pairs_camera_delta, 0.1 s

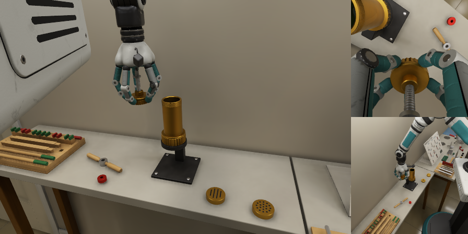R -103 -61 654, 4 90 42, -77 -24 59, 53, tips 0 -34 146, 33 -11 146, 20 28 146, -20 28 145, -32 -11 146. Base. Camera 433, -5 -90 -42

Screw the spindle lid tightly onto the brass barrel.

position x=+30 y=-25 z=-37 rotation rx=-1.1 ry=-16.0 rz=-7.7 grip=-15 thumb thumb_x=+0 thumb_y=+11 thumb_z=-4 index index_x=-14 index_y=+6 index_z=-5 middle middle_x=-9 middle_y=-14 middle_z=-6 ring ring_x=+9 ring_y=-12 ring_z=-6 little little_x=+15 little_y=+5 little_z=-6 | base forward=+0 left=+0 turn_left=+0.0
